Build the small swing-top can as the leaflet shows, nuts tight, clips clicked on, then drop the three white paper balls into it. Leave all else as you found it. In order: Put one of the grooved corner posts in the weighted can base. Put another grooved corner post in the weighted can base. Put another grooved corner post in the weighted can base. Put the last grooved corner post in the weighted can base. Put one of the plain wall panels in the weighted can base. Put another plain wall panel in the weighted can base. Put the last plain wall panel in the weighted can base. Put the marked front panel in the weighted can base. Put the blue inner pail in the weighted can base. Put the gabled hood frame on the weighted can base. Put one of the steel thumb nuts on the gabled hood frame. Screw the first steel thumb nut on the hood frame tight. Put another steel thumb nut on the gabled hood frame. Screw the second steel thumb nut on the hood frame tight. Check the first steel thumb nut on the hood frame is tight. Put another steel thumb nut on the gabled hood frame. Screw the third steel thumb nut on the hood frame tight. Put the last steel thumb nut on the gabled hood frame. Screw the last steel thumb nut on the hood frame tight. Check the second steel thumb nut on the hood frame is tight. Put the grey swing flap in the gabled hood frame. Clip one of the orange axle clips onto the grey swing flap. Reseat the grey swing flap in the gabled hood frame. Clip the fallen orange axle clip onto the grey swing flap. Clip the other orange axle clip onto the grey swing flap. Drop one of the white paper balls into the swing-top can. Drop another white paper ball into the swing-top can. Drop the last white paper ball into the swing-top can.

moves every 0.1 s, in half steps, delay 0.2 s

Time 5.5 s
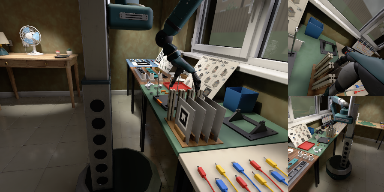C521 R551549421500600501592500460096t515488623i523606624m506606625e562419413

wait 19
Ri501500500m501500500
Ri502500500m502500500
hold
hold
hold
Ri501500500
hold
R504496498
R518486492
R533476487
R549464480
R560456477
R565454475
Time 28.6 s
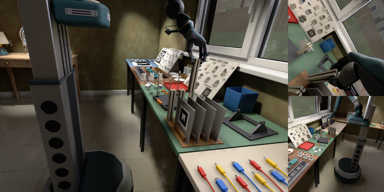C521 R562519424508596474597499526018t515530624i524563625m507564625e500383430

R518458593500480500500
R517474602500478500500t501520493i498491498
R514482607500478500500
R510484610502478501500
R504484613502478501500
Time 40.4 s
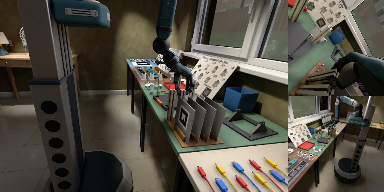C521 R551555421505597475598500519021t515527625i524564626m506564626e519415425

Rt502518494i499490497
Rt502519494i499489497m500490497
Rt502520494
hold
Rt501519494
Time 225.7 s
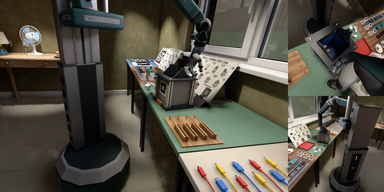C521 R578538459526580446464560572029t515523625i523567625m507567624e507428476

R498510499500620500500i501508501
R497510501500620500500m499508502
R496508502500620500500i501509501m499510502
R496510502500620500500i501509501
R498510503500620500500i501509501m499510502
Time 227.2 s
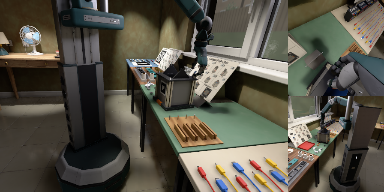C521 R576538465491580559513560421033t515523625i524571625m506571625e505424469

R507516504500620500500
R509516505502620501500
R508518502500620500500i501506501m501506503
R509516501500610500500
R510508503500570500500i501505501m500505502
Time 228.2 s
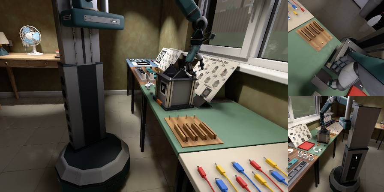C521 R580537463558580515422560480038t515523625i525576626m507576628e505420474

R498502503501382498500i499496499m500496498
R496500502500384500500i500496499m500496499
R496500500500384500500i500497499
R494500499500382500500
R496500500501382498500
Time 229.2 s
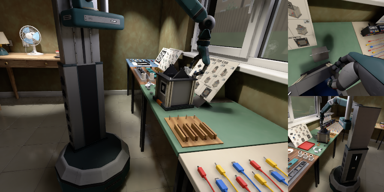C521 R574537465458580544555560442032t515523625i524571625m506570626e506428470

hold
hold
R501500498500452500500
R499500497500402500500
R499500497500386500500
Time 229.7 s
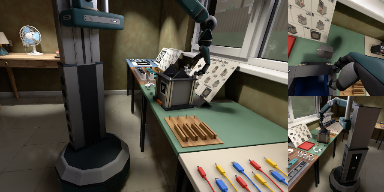C521 R573537464444580523574560470032t515523625i524571625m506570626e506430470

R500500496500384500500
R501500494500382500500
R503500495500382500500
R504500498500384500500
R504500498500384500500
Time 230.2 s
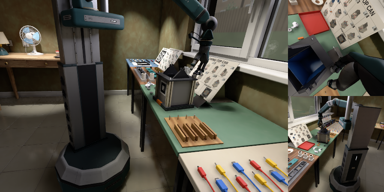C521 R574537460452580464564560548032t515523625i524571625m506570626e507433473

R504500498500384500500
R505500499500382500500
R504500500500382500500
R503500502500384500500
R502504504500384500500
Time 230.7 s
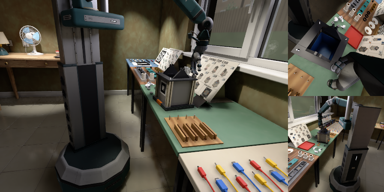C521 R577537459504580440495560580032t515523625i524571625m506570626e507428476

R503506502500392500500
R502512501499432502500
R500514500500484500500
R499514497500546500500
R500512496500594500500m501504501
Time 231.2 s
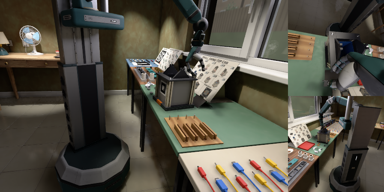C521 R580538461554580474428560535031t515523625i524570625m506568625e506423475

R500512496500614500500
R498510496500618500500i500503501m500506501
R498510496500620500500i500504501m500507501
R498510496498622499500m500507502
R497510498499622497500i501506501m499508502
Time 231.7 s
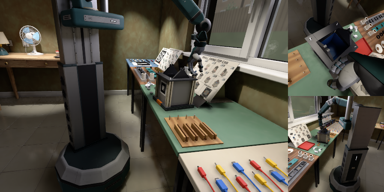C521 R578538459520580444472560575029t515523625i524567625m507567624e507428476

R497510501499620497500i501507502
R498508503500620500500m499509503
R498510503500620500500i501508502m499509503
R496510502500620500500i501509501m499509503
R496510502500620500500i501510501
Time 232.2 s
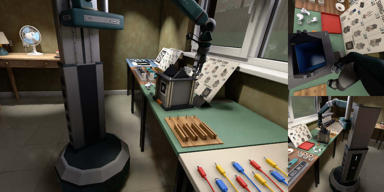C521 R574538460464580452549560563029t515523625i523567625m506568624e507434473

R498510503500620500500m500510503
R500510504500620500500i502510501
R500512504501620503500i502510501m501510503
R500512504501620503500i502510501m501510503
R501512505501620503500
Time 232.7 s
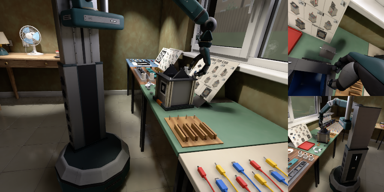C521 R574538463443580518577559476031t515523625i523569625m506569625e507431470

R502514508502620501500i502510501m501510503
R503514506502620501500
R503514506501620503500
R505516507501620503500
R506514506502612501500m501508503
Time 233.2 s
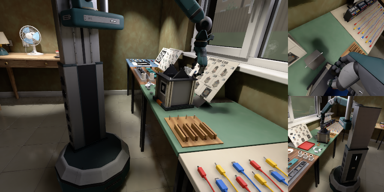C521 R576538465491580559513560421033t515523625i524571625m506571625e505424469

R505506507500570500500m501507503
R506498506500520500500
R506498501497468489500i501504501
R505500496493430480500i500501501m501502501
R502502492487412474500i499498501m501501501
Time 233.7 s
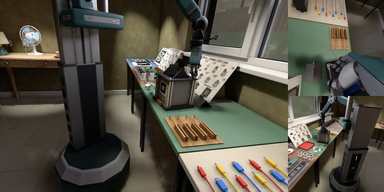C521 R578537465533580550456560433038t515523625i525576626m507576627e504420471

R503504495482410476500i499493499m501501500
R504504498477410475500m500501500
R503504499472408477500i499495499
R502502501468408479500m500500499
R501502503464410479500m499497499
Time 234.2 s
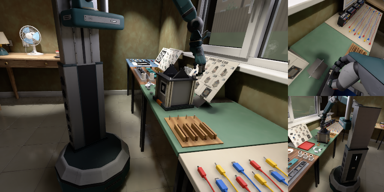C521 R578537464510582557521554418036t515523625i524574626m507574627e503416469

R500502504460410481500
R496502507455412481500m499497499
R495504509451414481500
R493504508448414482500
R492508507443416483500
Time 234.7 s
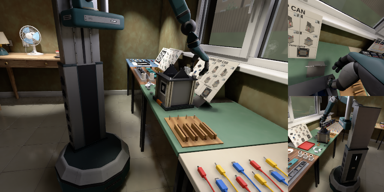C521 R577538463489598518591517462033t515523625i523571626m506572626e502413471

R492514507445426484500
R494520506464454491500
R497522501
R500522500498498499500
R500518500t500505500i500494500m500495500
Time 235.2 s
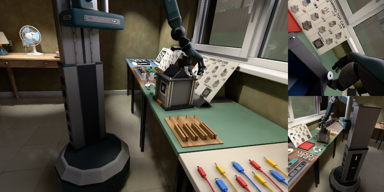C521 R576541463507596471597500523033t515523625i523571626m506571625e502413474

hold
Rt500501500i500494500m500495500
Ri500495500m500495500
R500502500t501507498i500498499m500498499
Rt502519495i499493497m500494497
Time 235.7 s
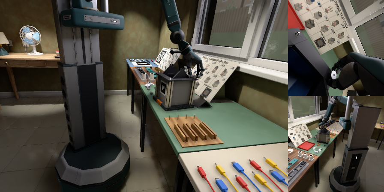C521 R576545463508595469596500526026t515525625i523566626m506567625e503416474

Rt503530490i498488495m500490495
Rt504535486i498485494m500488494
Rt505537484i498482493m499487494
Rt506535485i498483494m499488495
Rt508533486i497483494
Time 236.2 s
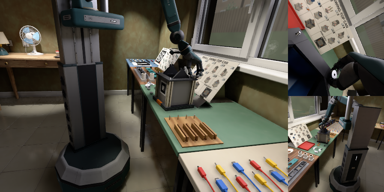C521 R576545463508595469597500526018t513529624i523562625m506561623e504416474

Rt509530488i497486496m500493497
Rt508526491i497488496m500495498
Rt508522493i498490497m500497499
R502500501503504502500t508516496i498493498m501500500
R504498498519524504500t508513497i498494499m501501500
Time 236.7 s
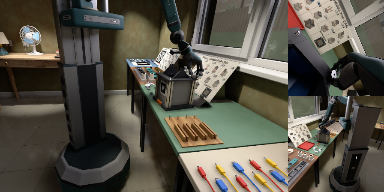C521 R576545463508595469597500526015t511530624i524562625m505558623e504416473

R503498495535544504500t508512497i499496499m501501500
R503498495542556503500t508510497i499495498m500501500
R503498495542558499500i499494498
R503500495541558494500t508514497i499493498m500498499
R501500494541558489500t507520494i499491497m500495498
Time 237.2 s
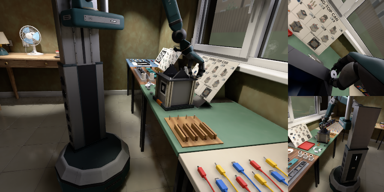C521 R576545462501599485600499504018t512528624i524562625m506561624e503416472

R499500495540556484500t507525492i498490496m500493497
R499500495536552482500
R501500498523534488500t508523493m499495498
R504500500510512494500
R504500500i499490497
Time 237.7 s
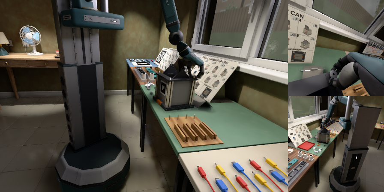C521 R576545462514596524586500449017t514529624i523562625m506560623e503417469

hold
hold
Rt505517495i499492497m500497499
Rt501506499i500497499m500499500
Rt500499500i500501500m500501500
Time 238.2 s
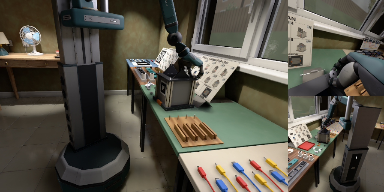C521 R576545462517595527583500444017t515528624i523562625m505559622e503417469

Rt500497500i500503500m500503500
Rt501496499i500506500m500506500
Rt501496499i500507500m500509501
Rt502497500i501506500m501508502
R500498500500500500500
R500498500496496500500t500500501
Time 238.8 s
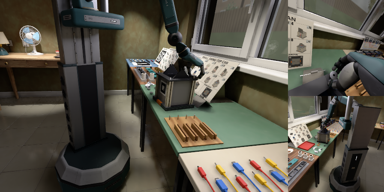C521 R576545462518595527583500444030t515523624i523568625m505567623e503417469

R501498503476470505500t500501500m500501501
R501500505454442508500m500501501
R503500506444430509500
R502500508443428511500
R499502509441426510500t499500500
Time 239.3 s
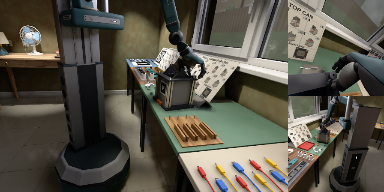C521 R576545462510599512593495464033t516522624i524571625m506570625e503416470

R498504508447432508500t499499500i500496500m500495500
R497502505466458506500i500491500
Ri500497501m500495500
R499500502498498499500i500496500m500495500
Rt500503500i500499500m500498500
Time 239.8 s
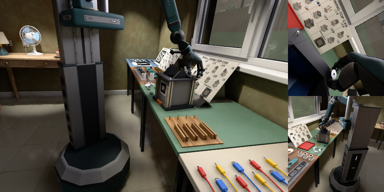C521 R576545462508595469597500526028t515522624i524565625m506567625e503416473

Rt501516497i499492498m500493497
Rt502530491i498486495m499488494
Rt504536485i497482493m499484492
R501498498503504502500i497482493m499488494
R504498498519524504500t504531487i497481493m500488495
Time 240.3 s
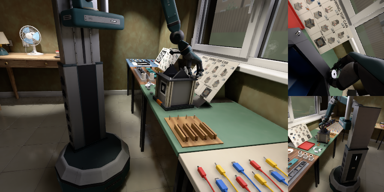C521 R576545462508595469597500526017t515529623i524563625m506559623e503416473

R504496493535546504500t503524491i498484495m500492497
R505496491541556501500
R502498492542556499500t504521493i498487496m500493498
R501498491541558494500t504518495i499490497m500496499
R500500493541558489500t505516495i499491497
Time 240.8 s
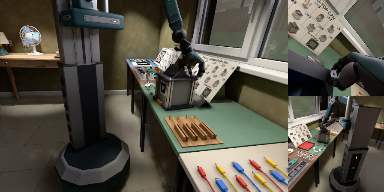C521 R576545462500600493600500492016t513529623i524562625m506558623e503416472

R499500495540556484500t505515496i499492497m500498499
R499502495536552482500t505513497i499493498m500499500
R499502497523532488500t506512497i499494498
R501500498510512494500
Rt506512497i499495498m500499500
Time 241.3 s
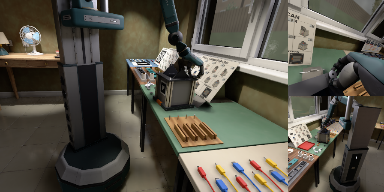C521 R576545462516595525584500446017t513528624i524561625m506559623e503417469

R504500500500500500500t506513497i498494498
Rt507514496m500498500
Rt507516496i498493498
Rt505512497i499495499
Rt501504499i500498499m500499500
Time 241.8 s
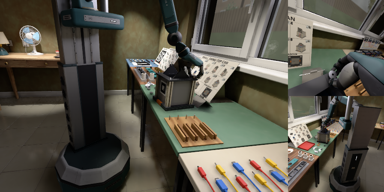C521 R576545462517595527583500444017t513527624i523561625m506558623e503417469

Rt500499500i500501500m500501500
Rt500497500i500503500m500504500
R502500501t500496500i500506500m500506500
Rt502495500i501508500m500511501
Rt503496500
Rt502500500m500506501
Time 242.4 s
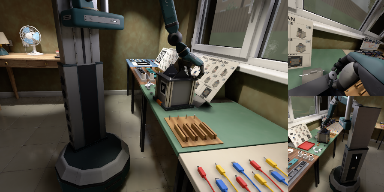C521 R576545462518595527583500444026t512523624i523565625m506563623e503417469

R500500500496496500500i500502500m500502501
R501500503476470505500m500501501
R502498508454442508500
R504498509444430509500t500501500
R503500511443428511500
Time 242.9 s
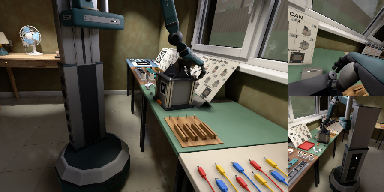C521 R576545462512598517590496458033t515522624i524571625m506570625e503417469

R500502512443426511500
R499504509445430507500t499499500i500496500m500495500
R499502506467458504500
R499500502489486503500i500496500m500495500
R500500500i500496500m500495500
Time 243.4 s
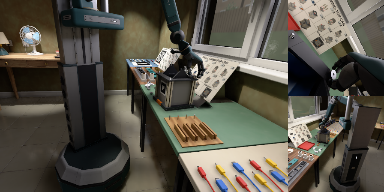C521 R576545462507596473598498520031t516524624i524570625m506570625e503416473

R500500500500500500500i500496500m500496500
Ri500496500
Rt500504500i500499500m500498499
Rt501517496i499494498m500493497
Rt503530490i498487495m499487494
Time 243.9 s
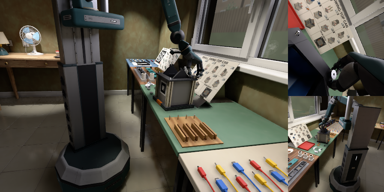C521 R576545462508595469597500526026t515522624i524564625m506562625e503416473

Rt504535485i497483493m499484492
R500498500503504499500t504533486i497483493m499487493
R501498498520524502500t504533486i497482493m500486493
R503496495536546505500t505531487i498482494m500487494
R504496493542556503500t505528489i498484495m499489495
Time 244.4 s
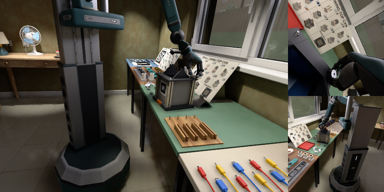C521 R576545462507596472597500523015t514530623i523562624m506558623e504416473

R501498494542556499500t505524491i498488496m498491496
R500498493541558494500t506520494i498491497m499493498
R500500493541558489500t506515496i498493498m500496499
R499500495540556484500t507513497i499494498m500497499
R498500496536552482500t507510498i499496499m500499500
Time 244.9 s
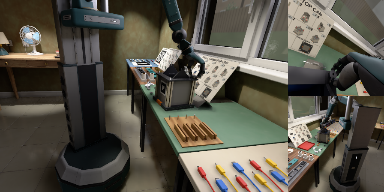C521 R576545462502600508596500471015t512529623i524561625m506557623e503416470

R499502497524534486500t507509498
Rm500499500
Rt507510498
Rt507512497i499495498m500498500
Rt505510498i499496499
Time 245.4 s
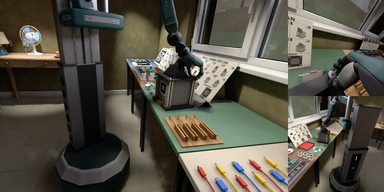C521 R576545461518595526583500444017t513527624i524561625m506557623e503417468

Rt502504499i500499499m500499500
Rt500499500i500501500m500501500
Rt500497500i500504500m500504500
Rt500495500i500506500m500506500
Rt502495500i500508500m500513501
Rt503495500m500511501
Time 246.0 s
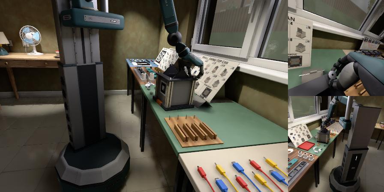C521 R576545461518595526583500444019t512525624i524562625m506558623e503417469

R500500500t504496501m500507502
R500500500497496501500t502498500
R502498504476470505500t501503500
R503498506454442508500
R504498509443430511500t499504500
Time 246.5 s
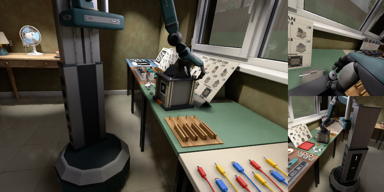C521 R576545462518595526583500445037t516519624i524570625m506571625e503417469

R501500510443428511500
R500502512441426510500
R499504509447430508500t499504500i500496500m501495500
R499502506466458506500t499498500
Rm500495500
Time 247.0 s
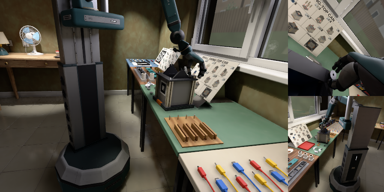C521 R576545462506599488600494499032t516524624i524570625m506571625e503416472

R500500500498498499500i500496500m500495500
Ri500496500
Rm500497500
Rt501505500i500499500m500498499
Rt502517497i499494498m499493497
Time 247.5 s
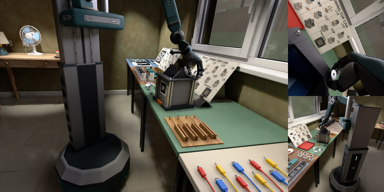C521 R576545462508595469597500526027t515522624i524564625m506563625e504416473

Rt503530491i498488496m499487494
Rt504535485i497483493m499484492
R500498500503504502500t504532486m499487493
R502498497519524504500t504532486i497481493m499486493
R503496495535546504500t504529488i498482494m500487494
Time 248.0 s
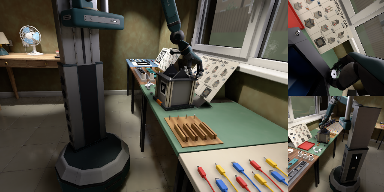C521 R576545462508595469597500526016t515529623i524562625m506558623e504416473

R504496493543556502500t505525490i498485495m501492497
R504496493542558499500t506521493i498488496m501495499
R501498494541556494500t507516495i497491497m500498499
R500498493539556488500t507512497i498493498m500500501
R499500495540558484500t507508498i498495498m500502501
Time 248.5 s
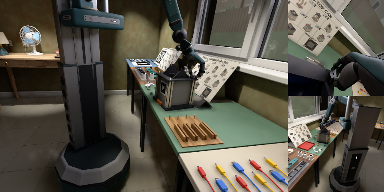C521 R576545462500600497599500487013t512530623i525561625m506555623e503416471

R500500496538554483500t507506499i498496499m500502502
R501500498524534486500t507506499m501502501
Rt507508498i499495498
Rt507511498i499494498m500501501
Rt507513497i499493498m500500501
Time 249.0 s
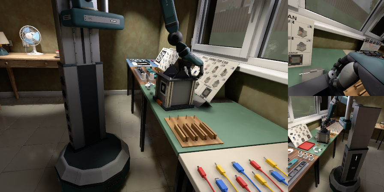C521 R576545461516595525584500446016t512528624i524562625m506556623e503417469

Rt506511497i499494498m500499500
Rt502504499i500498499m501500500
Rt500499500i500501500m500501500
Rt500497500i500504500m500504500
Rt500495500i500506500m500506500
R503500502500500500500t502494500i500507500m501514501
Rt504495500m501515502
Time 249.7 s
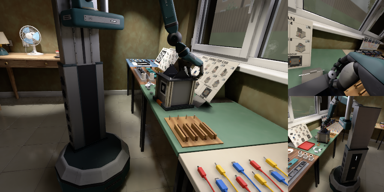C521 R576545461518595526583500444019t512526624i524563625m506556623e503417468

Rt504496501m500510502
R500500500497496501500t502501501m500503502
R502498504476470505500t500503501m500499501
R503498506454442508500t500504500i500501500
R502500508444430509500t499503500
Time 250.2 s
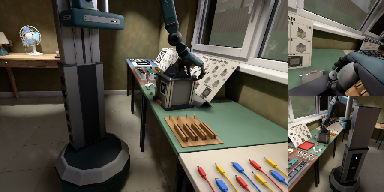C521 R576545462517595526583500445037t515519624i524570625m506572625e503417469

R501502510443426511500t499502500
R500502512441426510500
R498504511447432508500t499505500i500495500m500495500
R499504506467458504500t499500500i500491500
R501502503487484502500i500496500m500494500
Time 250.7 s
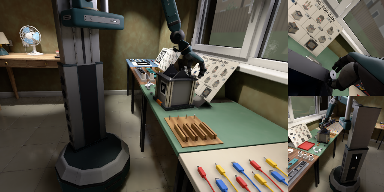C521 R576544462505599487600494500032t516524624i524571625m507571625e503416472

Rt500498500i500496500m500494500
Rt500508499m500497499
Rt502523493i499490497m499491496
Rt504536485i498484494m499486492
Ri497483494
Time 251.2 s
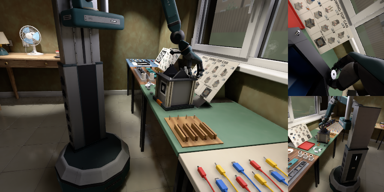C521 R576545462508595469596500526023t515525624i524564625m507563625e504416473

R502498501504504500500t504528489i497484494m500491496
R504496498520524502500t505527490m500494498
R504496493535546504500t506525491i498485495
R504496493542556503500t507522492i498488496m499496498
R504496493542558499500t507519494i498490497m500497499
